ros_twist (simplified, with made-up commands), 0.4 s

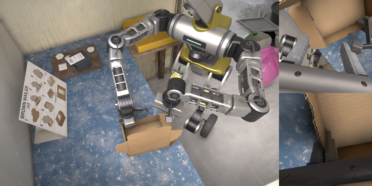R 527 -91 17, 0 1 -100, 63 78 0, 2. L 466 62 180, 5 -18 -98, 25 -95 19, 60. Base. Camera 887 305 975, -46 -40 -79, -60 80 -5

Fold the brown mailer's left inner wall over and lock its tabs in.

right_twist: {linear: {x: -0.070, y: -0.048, z: 0.000}, angular: {x: -0.02, y: 0.00, z: -0.51}}
right_gripper: {position: 0.000}
left_twist: {linear: {x: 0.000, y: 0.000, z: 0.000}, angular: {x: 0.00, y: 0.00, z: 0.00}}
left_gripper: {position: 0.060}
cmd_vel: {linear: {x: 0.000, y: 0.000}, angular: {z: 0.000}}
